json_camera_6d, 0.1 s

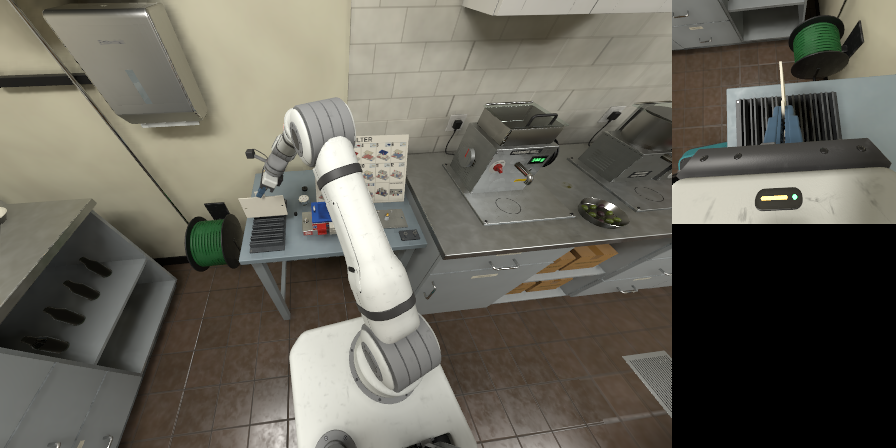R -290 -116 852, -57 57 60, -11 -77 63, 3. Base. Camera 1620, 0 -64 -77
{"arm": {"position": [-0.290, -0.116, 0.852], "rotation": [-0.816, -0.292, -0.498, -0.109, -0.769, 0.630], "gripper": 0.003}, "base": [0.000, 0.000, 0.000]}

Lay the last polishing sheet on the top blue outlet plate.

{"arm": {"position": [-0.276, -0.153, 0.811], "rotation": [-0.819, -0.286, -0.498, -0.109, -0.774, 0.623], "gripper": 0.000}, "base": [0.000, 0.000, 0.000]}
